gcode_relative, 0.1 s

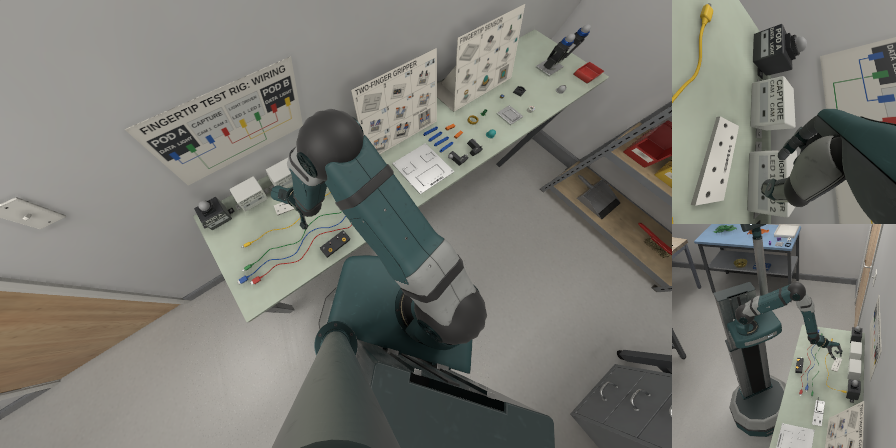R 359 483 105, 55 11 -83, -5 99 9, 18, tips 15 24 125, 16 70 125, 6 43 74. Base. Camera -6 188 894, 35 10 -93, 27 -96 0

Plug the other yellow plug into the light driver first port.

G91 G1 X-14.4 Y7.0 Z3.3 A3.4 B4.8 C-3.0 S18.1
